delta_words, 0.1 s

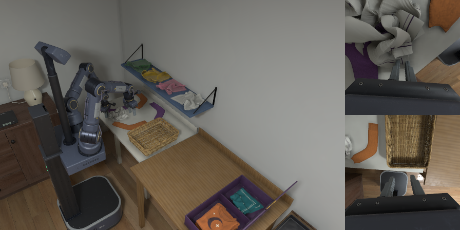R -248 1124 1525, 11 99 8, 74 -3 -68, 40. L -550 1452 1902, 1 100 0, -25 0 -97, 13. Base. Camera 1445, 3 60 80, 100 -4 0

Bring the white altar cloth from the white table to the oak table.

L up 5 tipaway 0
